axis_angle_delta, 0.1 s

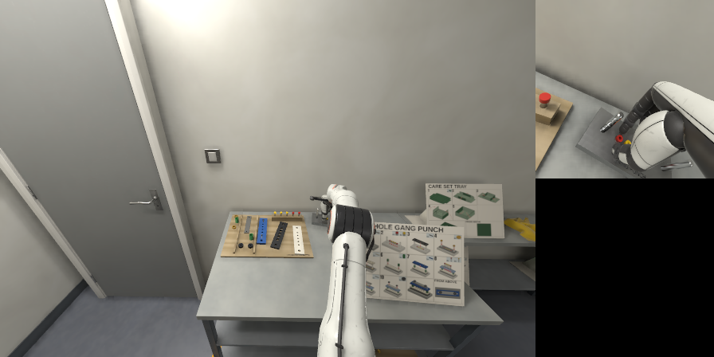R 770 -436 44, 3 -1 -100, 87 -49 3, 9, tips 21 45 177, 22 87 179, 9 62 99, -14 58 89, -31 57 80. Base. Camera 30 130 756, 85 -24 -46, -27 -96 0

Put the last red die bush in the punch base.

position: 0.0 0.0 0.0; gripper: 0.9; thumb: 0.0 0.0 0.0; index: 0.0 0.0 0.0; middle: -0.1 0.0 0.2; ring: 0.0 0.0 0.3; little: 0.0 0.0 0.2
base: 0.0 0.0 0.0
